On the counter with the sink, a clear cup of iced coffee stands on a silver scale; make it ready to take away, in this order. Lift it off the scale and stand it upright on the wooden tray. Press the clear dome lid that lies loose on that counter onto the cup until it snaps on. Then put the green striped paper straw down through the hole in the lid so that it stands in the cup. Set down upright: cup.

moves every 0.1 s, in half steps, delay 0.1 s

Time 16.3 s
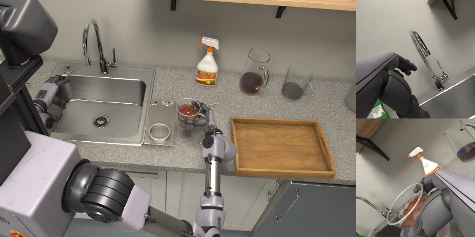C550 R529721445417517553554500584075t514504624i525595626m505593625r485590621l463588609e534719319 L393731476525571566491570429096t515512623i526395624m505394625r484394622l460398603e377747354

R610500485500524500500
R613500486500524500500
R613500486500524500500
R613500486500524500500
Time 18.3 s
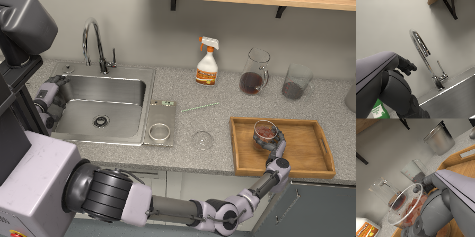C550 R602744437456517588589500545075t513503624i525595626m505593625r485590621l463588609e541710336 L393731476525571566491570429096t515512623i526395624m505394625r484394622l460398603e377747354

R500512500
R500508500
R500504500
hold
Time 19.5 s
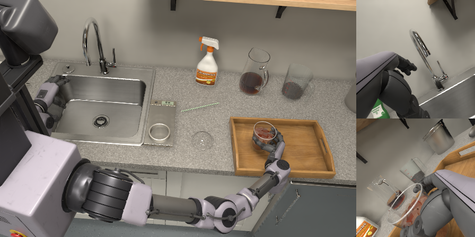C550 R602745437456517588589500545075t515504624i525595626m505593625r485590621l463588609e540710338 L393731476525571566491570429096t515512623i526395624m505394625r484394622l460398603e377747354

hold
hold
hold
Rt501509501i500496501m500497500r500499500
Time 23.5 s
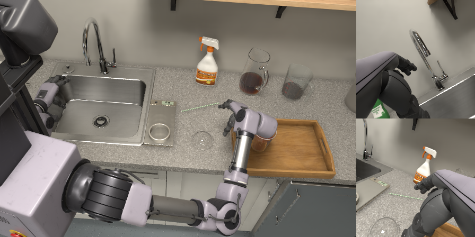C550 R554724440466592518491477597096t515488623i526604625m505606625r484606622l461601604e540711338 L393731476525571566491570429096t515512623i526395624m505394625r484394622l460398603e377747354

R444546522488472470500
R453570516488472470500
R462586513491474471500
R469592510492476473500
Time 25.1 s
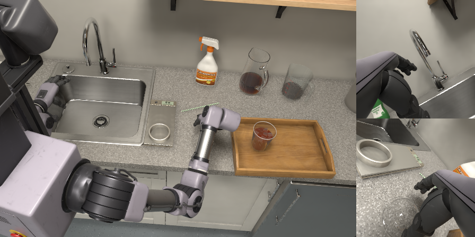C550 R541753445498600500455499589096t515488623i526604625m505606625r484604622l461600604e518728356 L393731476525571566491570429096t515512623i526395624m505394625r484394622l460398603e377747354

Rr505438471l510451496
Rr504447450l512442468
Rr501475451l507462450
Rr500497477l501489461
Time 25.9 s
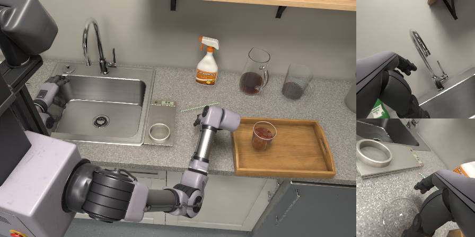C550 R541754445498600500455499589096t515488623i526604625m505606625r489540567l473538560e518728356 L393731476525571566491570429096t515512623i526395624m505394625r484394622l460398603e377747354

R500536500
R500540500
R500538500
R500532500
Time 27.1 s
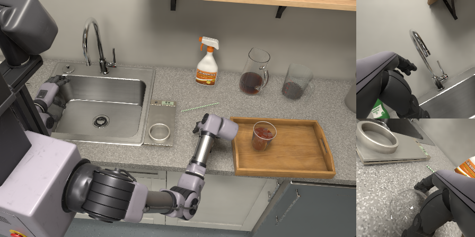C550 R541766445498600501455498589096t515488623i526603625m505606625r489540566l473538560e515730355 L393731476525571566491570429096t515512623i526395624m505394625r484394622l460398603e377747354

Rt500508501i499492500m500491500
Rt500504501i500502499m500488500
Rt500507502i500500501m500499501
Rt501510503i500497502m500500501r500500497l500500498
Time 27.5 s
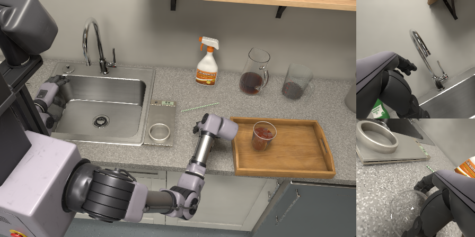C550 R541766445498600501455498589096t515490623i526602625m505602624r489540566l473538560e515730355 L393731476525571566491570429096t515512623i526395624m505394625r484394622l460398603e377747354

Ri500496501
Rm500497501r500500497l500500497
Rt500508501r500500497
hold
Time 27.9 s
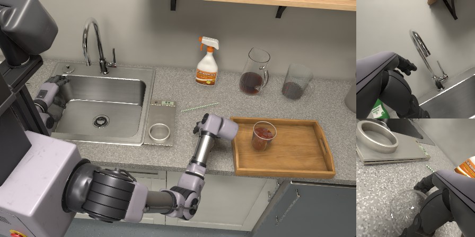C550 R541766445498600501455499589094t515493624i526601625m505603625r489541562l473538556e515730355 L393731476525571566491570429096t515512623i526395624m505394625r484394622l460398603e377747354

Rt500507501i500496501r500501498l500501498
R499502498
R499488498
R499468498
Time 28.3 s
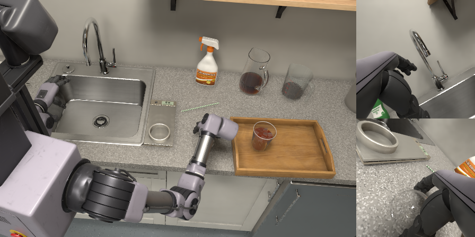C550 R541766444498600501455499589092t515494624i525601625m505602625r488541560l473539555e515730355 L393731476525571566491570429096t515512623i526395624m505394625r484394622l460398603e377747354

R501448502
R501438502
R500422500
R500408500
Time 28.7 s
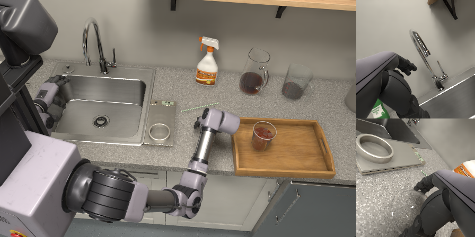C550 R541753445499600501455499589092t515495624i525601626m505602626r488541560l473539555e518728356 L393731476525571566491570429096t515512623i526395624m505394625r484394622l460398603e377747354

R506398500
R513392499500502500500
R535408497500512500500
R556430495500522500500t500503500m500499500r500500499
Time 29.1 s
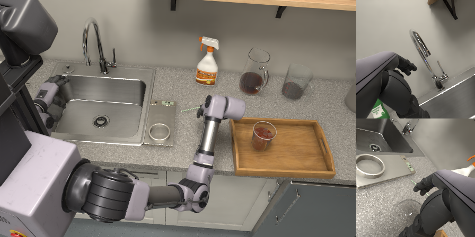C550 R544732444499600501458499591085t515499625i525598626m505600626r488541560l473539555e525721359 L393731476525571566491570429096t515512623i526395624m505394625r484394622l460398603e377747354

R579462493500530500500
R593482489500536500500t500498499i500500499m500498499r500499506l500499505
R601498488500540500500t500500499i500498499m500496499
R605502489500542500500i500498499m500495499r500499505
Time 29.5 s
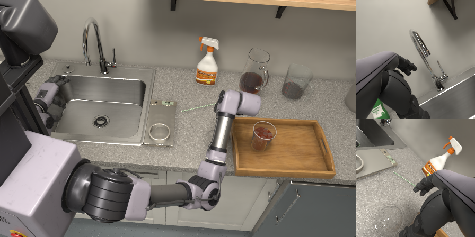C550 R562727442499600501481499598082t515500625i525596626m505598625r489540565l473538558e532714356 L393731476525571566491570429096t515512623i526395624m505394625r484394622l460398603e377747354

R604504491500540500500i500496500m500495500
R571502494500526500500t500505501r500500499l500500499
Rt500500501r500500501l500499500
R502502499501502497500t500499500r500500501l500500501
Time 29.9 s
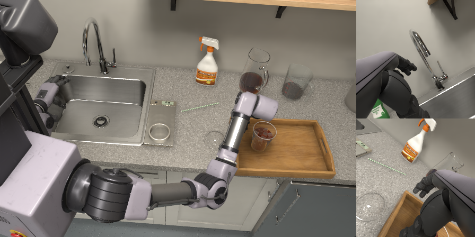C550 R577727441498600501500499600075t515503625i525593626m505593625r489540566l473538559e535710356 L393731476525571566491570429096t515512623i526395624m505394625r484394622l460398603e377747354

R498502501r500500501l500500501
hold
Rt500499500i500501500m500501501
R492508501500498500500t500495500i500504500m500505500
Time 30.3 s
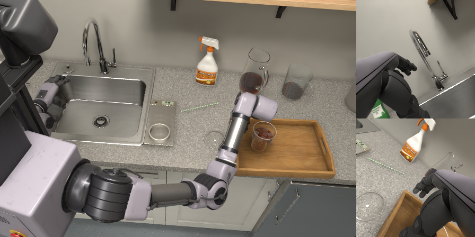C550 R577727441499600501500499600077t515501624i525593626m505593625r489540567l473538560e535711356 L393731476525571566491570429096t515512623i526395624m505394625r484394622l460398603e377747354

R482520503500494500500t500492500i501508500m500508500
R470534505500488500500t500490499i501509500m500510500
R461544509500484500500t500492498i501508499m500509500
R451554511500480500500
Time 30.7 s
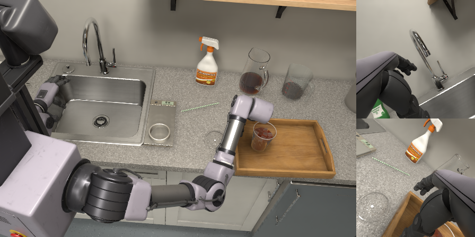C550 R571733442499600501493499600096t515490624i526604625m505604626r489540567l473538560e533714355 L393731476525571566491570429096t515512623i526395624m505394625r484394622l460398603e377747354

R442564512500478500500
R442564512500478500500
R447558512498480501500
R457546511500484500500
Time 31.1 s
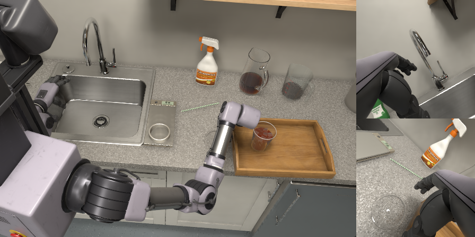C550 R560746445499600501478499598096t515488623i526605624m505606625r489540567l473538560e526721356 L393731476525571566491570429096t515512623i526395624m505394625r484394622l460398603e377747354

R466536507500486500500
R478524504
R491510504
hold
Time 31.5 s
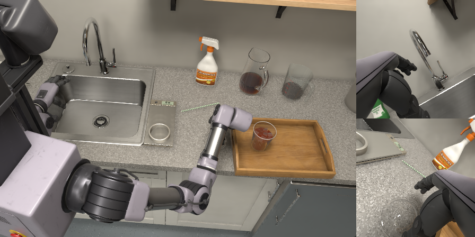C550 R555751446499600500472499596096t515488623i526605624m505606625r489540567l473538560e523723357 L393731476525571566491570429096t515512623i526395624m505394625r484394622l460398603e377747354

hold
hold
hold
hold
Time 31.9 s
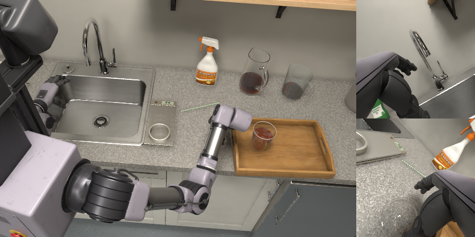C550 R555751446499600500472499596096t515488623i526605624m505606625r489540567l473538560e523723357 L393731476525571566491570429096t515512623i526395624m505394625r484394622l460398603e377747354

R499518498
R499538498
R499550498
R500550500500498500500
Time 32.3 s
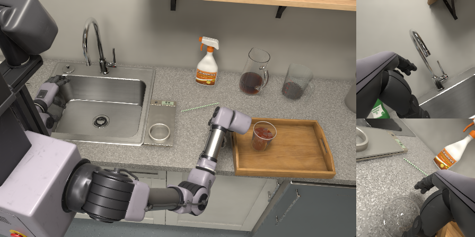C550 R555758445499600500472499596096t515488623i526605624m505606625r489540567l473538560e522725356 L393731476525571566491570429096t515512623i526395624m505394625r484394622l460398603e377747354

R500540500
R500532500
R500528500
R500526500
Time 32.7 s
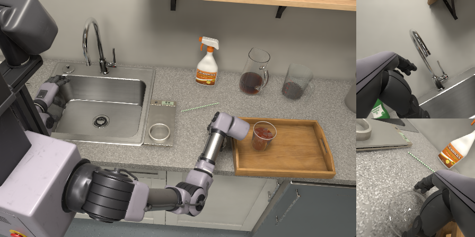C550 R555765445499600500471499596096t515488623i526605624m505606625r489540567l473538560e520726357 L393731476525571566491570429096t515512623i526395624m505394625r484394622l460398603e377747354

R500516500
hold
hold
Rt500507502i500497501m500498501
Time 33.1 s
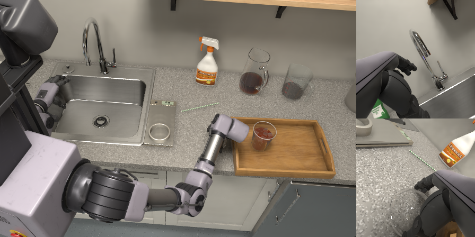C550 R555766446499600502471498596096t515488623i526605624m505606625r489540567l473538560e520726356 L393731476525571566491570429096t515512623i526395624m505394625r484394622l460398603e377747354

Rt500510502i499493501m500494501
Ri499490501m500491501
Rt500502500i500499500m500488500
Rt501506502i500498501m500498501r500500499l500500499
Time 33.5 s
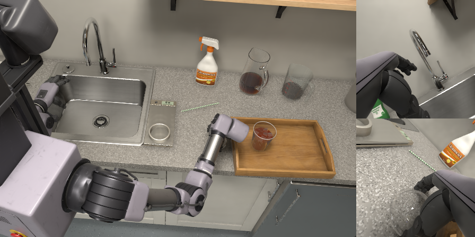C550 R555766446499600502471498596096t514491623i526601625m505603625r489540567l473538560e520726357 L393731476525571566491570429096t515512623i526395624m505394625r484394622l460398603e377747354

Rt501509502i500497501r500500497l500500498
Ri500496501m500501501l500500497
Rt500508501i500495501m500498500r500500497
Rr500500497l500500498
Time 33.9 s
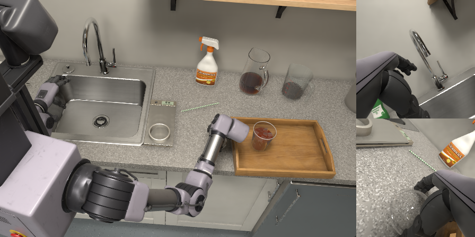C550 R555766446499600502471498596094t515493624i526602625m505604625r489540563l473538557e520726356 L393731476525571566491570429096t515512623i526395624m505394625r484394622l460398603e377747354

hold
Rm500497501r500501498l500501498
hold
R499498498
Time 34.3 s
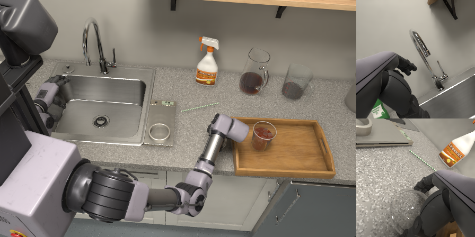C550 R555766446499600501471498596093t514494624i525601625m505604625r488541561l473538555e520726357 L393731476525571566491570429096t515512623i526395624m505394625r484394622l460398603e377747354

R499486498
R499476498
R500468500
R500458500
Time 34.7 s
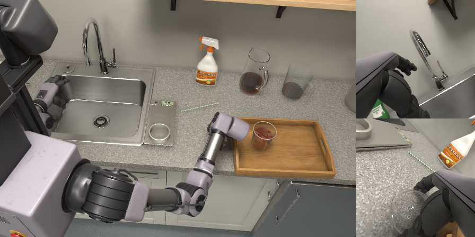C550 R555762445499600501472499596092t514495624i525601625m505603625r488541561l473538555e521726356 L393731476525571566491570429096t515512623i526395624m505394625r484394622l460398603e377747354

R500446500
R501432502
R501422502
R502416499
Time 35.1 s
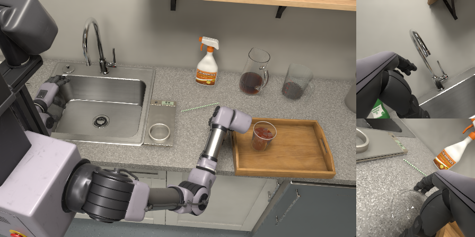C550 R555749446499600501472499596091t514495624i525600625m505602625r488541561l473538555e524723357 L393731476525571566491570429096t515512623i526395624m505394625r484394622l460398603e377747354

R504418499
R512422497
R526424496498502501500
R547440494499510503500
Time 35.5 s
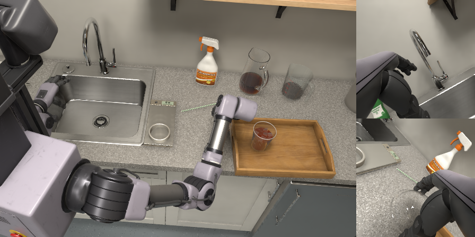C550 R557733445499600500472499596091t514495624i525600625m505602625r488541561l473538555e529717359 L393731476525571566491570429096t515512623i526395624m505394625r484394622l460398603e377747354

R563458490501520502500
R575478488500526500500
R579492488499526498500
R582500489500524500500
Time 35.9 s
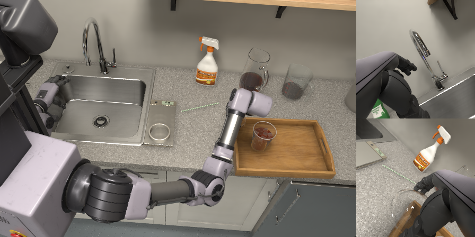C550 R572727443498600500488500599090t514496624i525600625m505602625r488541561l473538555e534710359 L393731476525571566491570429096t515512623i526395624m505394625r484394622l460398603e377747354

R581500487500522500500
R581502487501522497500
R583502487501522497500
R575502490499520498500
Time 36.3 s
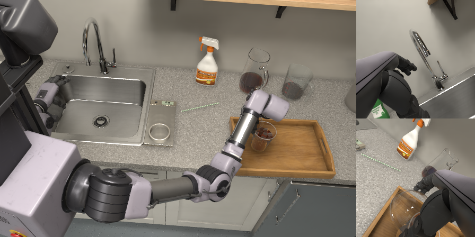C550 R589727440498600501503499600090t514496624i525600625m505602625r488541561l473538555e538704361 L393731476525571566491570429096t515512623i526395624m505394625r484394622l460398603e377747354

R573504489499520498500
R555514493499516498500
R535526495499510498500
R514522499
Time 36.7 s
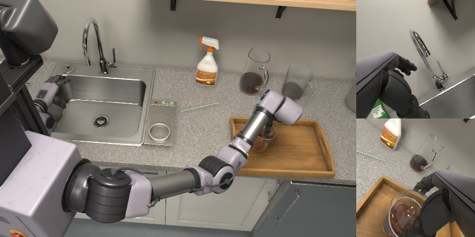C550 R600730439498600500514500599090t514496624i525600625m505602625r488541561l473538555e539699365 L393731476525571566491570429096t515512623i526395624m505394625r484394622l460398603e377747354

hold
R500502500
hold
hold
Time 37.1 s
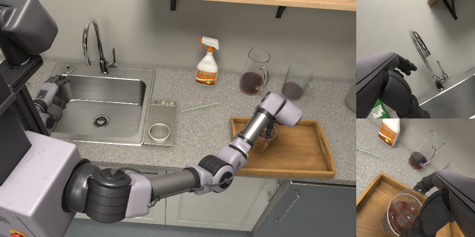C550 R601731438499600500515500599093t514494624i525601625m505603625r488541561l473538555e539699365 L393731476525571566491570429096t515512623i526395624m505394625r484394622l460398603e377747354

R500506500
R500512500
R498518501
R498518501
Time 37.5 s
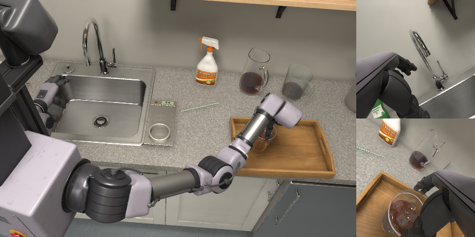C550 R601733438499600500515500599095t514492624i526602625m505604625r488541561l473538555e538700364 L393731476525571566491570429096t515512623i526395624m505394625r484394622l460398603e377747354

R500520500
R500518500
R500514500
hold
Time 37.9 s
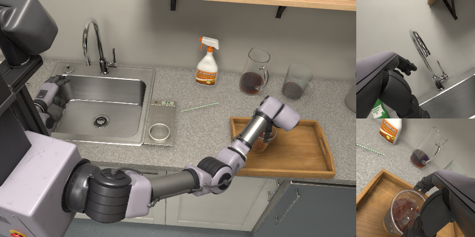C550 R601736439499600500515500599096t514492623i526602625m505604625r488541561l473538555e538701364 L393731476525571566491570429096t515512623i526395624m505394625r484394622l460398603e377747354

hold
Rt501508502m500498500r500500499
Rt501504501i500498501m500499500
Rt499500500i500501500m500500501r500500501
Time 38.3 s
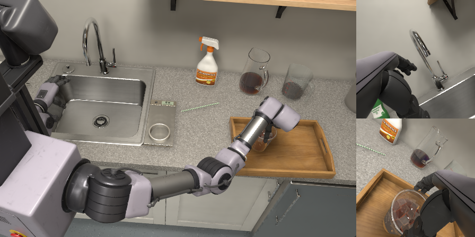C550 R601737439499600501515500599096t514492624i526602625m505604625r488541560l473538555e538701364 L393731476525571566491570429096t515512623i526395624m505394625r484394622l460398603e377747354

Rt500499500m500501500r500500501
hold
Rt500499500i500501500m500501500
Rt500499500m500501500
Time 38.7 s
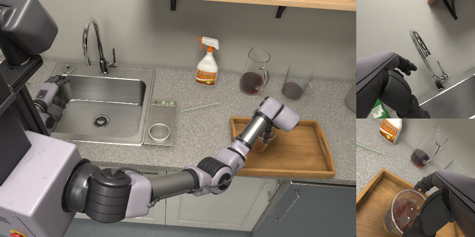C550 R601737439499600500515500599096t514490623i526604625m505605625r488541561l473538555e538701364 L393731476525571566491570429096t515512623i526395624m505394625r484394622l460398603e377747354

Rt500496499i500503499
Rt501497499r500499503l500499502
Ri500501500r500499504l500499504
Rt501501500r500499504
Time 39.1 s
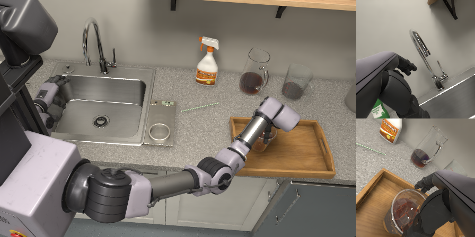C550 R601737438499600500515500599096t515486622i526607624m505606625r489540563l473538557e538701364 L393731476525571566491570429096t515512623i526395624m505394625r484394622l460398603e377747354

hold
Rl500500501
Rr500500501l500500501
hold
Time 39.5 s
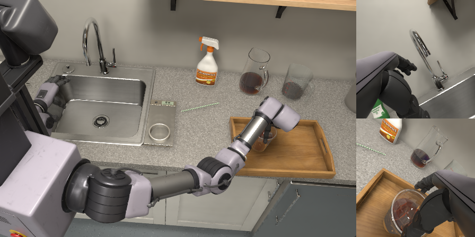C550 R601737439499600500515500599096t515488623i526606624m505606625r489540566l473537559e538701364 L393731476525571566491570429096t515512623i526395624m505394625r484394622l460398603e377747354

R498494501
R500484500
R500478500
R500476500
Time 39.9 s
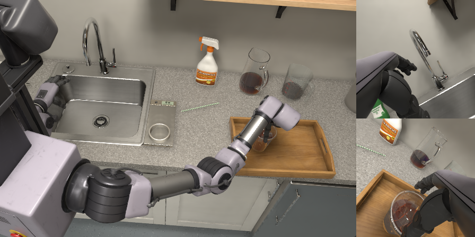C550 R601734439499600500515500599096t515488623i526606624m505606625r489540566l473538559e538700364 L393731476525571566491570429096t515512623i526395624m505394625r484394622l460398603e377747354

R500482500
hold
R500498500
hold
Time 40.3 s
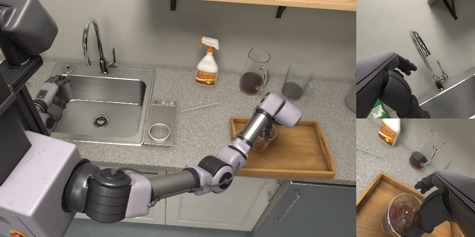C550 R601732439499600500515500599096t515488623i526606624m505606625r489540566l473538559e539699364 L393731476525571566491570429096t515512623i526395624m505394625r484394622l460398603e377747354

Rt500504502i500497501m500499500
Rt500508502i499493501m500496500
Rt500508501i499493501m500495500
Ri499494500m500495500
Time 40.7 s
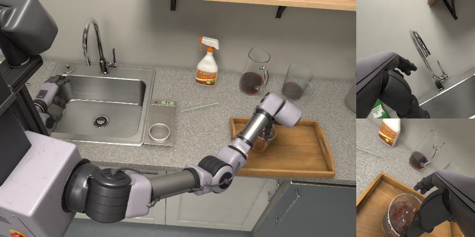C550 R601732439499600500515500599092t515494624i525599625m505603625r489540566l473538559e539699365 L393731476525571566491570429096t515512623i526395624m505394625r484394622l460398603e377747354

Rm500495500
Ri500498500m500495500
hold
Rt500499500i500498500m500497500
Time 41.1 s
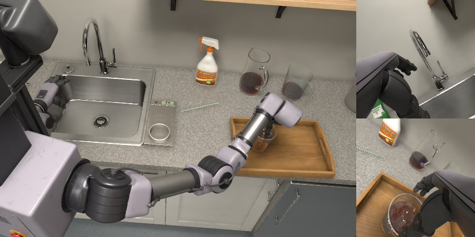C550 R601732439499600500515500599084t515497624i525596625m505597625r489540566l473538559e539699365 L393731476525571566491570429096t515512623i526395624m505394625r484394622l460398603e377747354

Rt500507501i500495500m500495500r500500498l500500498
Rt500501500i500501500m500499500r500501500l500500501
Ri500502500m500501500r500500501l500500501
Rr500500501l500500501
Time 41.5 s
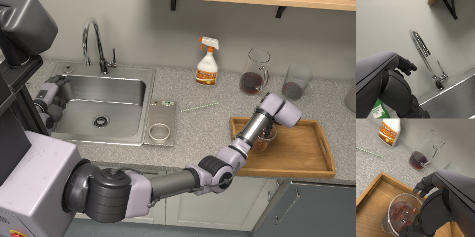C550 R601732439499600500515500599081t515499625i525595625m505595625r489540566l473537560e539699365 L393731476525571566491570429096t515512623i526395624m505394625r484394622l460398603e377747354

hold
R500504500
R502510499
R502516499
